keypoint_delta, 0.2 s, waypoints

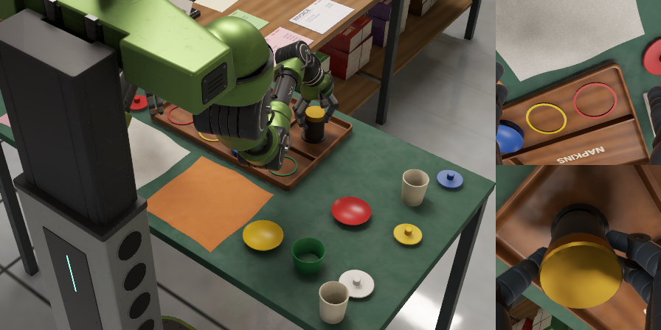R 178 1328 1637, 0 100 0, -96 0 -28, 46, tips 0 -32 145, 12 32 146, -12 31 146. L -279 1245 1649, 0 100 0, -37 0 93, 126, tips 0 75 145, 12 -74 147, -12 -74 147. Base. Camera 2168, 0 67 74, 100 1 0

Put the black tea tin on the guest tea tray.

R500500499486499496515500505t500512498i500487497m500490498 L500500500 B500500500
